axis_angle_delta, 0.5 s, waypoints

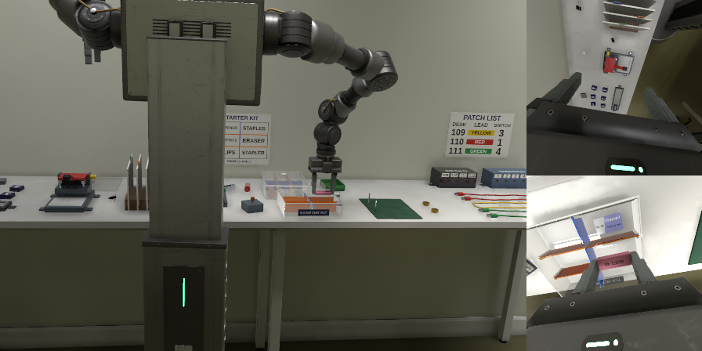R 411 -422 876, 0 0 -100, 12 -99 0, 56. L 440 389 1300, 0 0 -100, -100 -4 0, 110. Base. Camera -1426 -158 1431, 96 -2 -27, -1 -100 4

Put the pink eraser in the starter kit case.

right position: 0.0 0.0 -4.1; rotation: -0.58 -0.64 -0.50 0.1; gripper: 5.3
left position: 0.0 0.0 0.0
